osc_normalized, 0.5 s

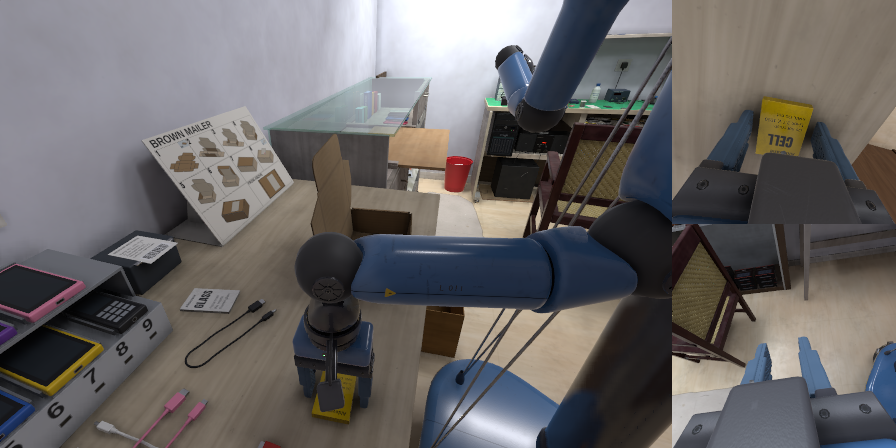R 7 -665 1058, -78 -11 -62, -15 99 0, 34. L 379 324 832, 0 0 -100, -98 -18 0, 70. Base. Camera 266 567 1266, 34 -79 -51, -93 -37 -3

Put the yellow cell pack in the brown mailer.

[0.000, 0.000, 0.000, 0.000, 0.000, 0.000, 0.27, 0.004, 0.004, 0.006, 0.000, 0.000, 0.000, 0.02, 0.000, 0.000, 0.000]
